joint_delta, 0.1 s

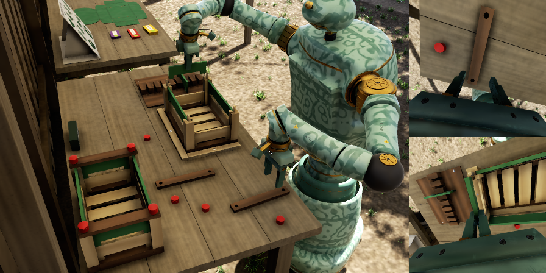R joints 130 52 -103 101 -127 129 0, 514 -317 205, 1 -19 -98, -1 98 -19, 7. L joints 93 60 -80 129 124 -115 110, 417 239 66, 0 0 -100, 6 -100 0, 54. Torso joints 217. Base. Camera 918 1011 869, -27 -76 -59, -94 34 0

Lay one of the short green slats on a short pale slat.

R497498498497501501498493 B500500500
